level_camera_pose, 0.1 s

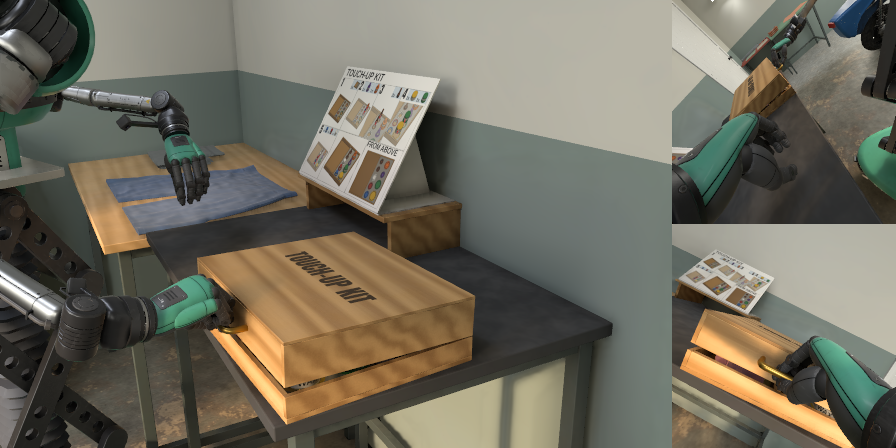R -185 434 874, 40 74 54, 67 -64 39, 0, tips 15 45 122, 24 50 125, 5 42 120, -10 43 56, -22 42 51. L -341 375 1353, 6 99 -13, -42 14 90, 27, tips 15 -26 124, 21 -68 125, 4 -67 125, -13 -68 121, -28 -70 109. Base. Camera 509, -1 31 95, 100 3 0
R454608468540574554567436539000t500500500i500500500m500500500r500500500l500500500 L415594588506599487458514590027t500500500i500500500m500500500r500500500l500500500 B500500500

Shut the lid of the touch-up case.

R453610469540574554566436539000t503528485i493481490m499494496l501499500 Lt501500500r500499500
